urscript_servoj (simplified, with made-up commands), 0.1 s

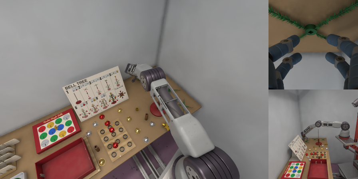R joints 25 80 49 -52 55 22, 853 -472 62, -16 -64 -75, 97 -24 1, 45, tips 18 -30 147, 18 31 147, -18 31 146, -18 -30 147. Torso joints 521. Base. Camera 360 223 939, 43 -46 -78, -73 -68 0
servoj([0.4328, 1.3975, 0.8484, -0.9023, 0.9643, 0.3790])
rq_move(164)
set_thumb([0.018, -0.030, 0.147])
set_index([0.018, 0.031, 0.147])
set_middle([-0.018, 0.031, 0.146])
set_ring([-0.018, -0.030, 0.147])
set_torso([0.521])
set_base([0.000, 0.000, 0.0000])

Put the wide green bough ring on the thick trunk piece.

servoj([0.4417, 1.4156, 0.8346, -0.9070, 0.9563, 0.3778])
rq_move(163)
